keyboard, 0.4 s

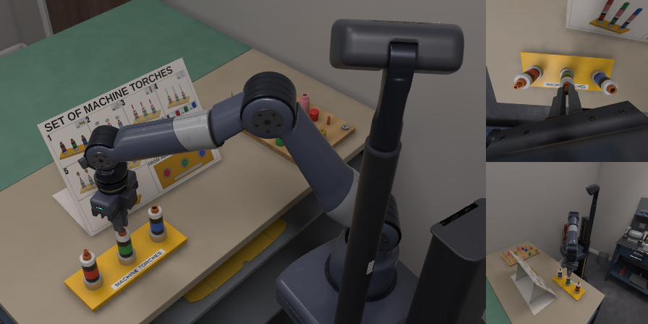R -269 1008 902, -1 100 1, 38 0 92, 8. Base. Camera 1147, 0 67 74, 100 0 0

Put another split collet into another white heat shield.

> d1 f9 w1 x8
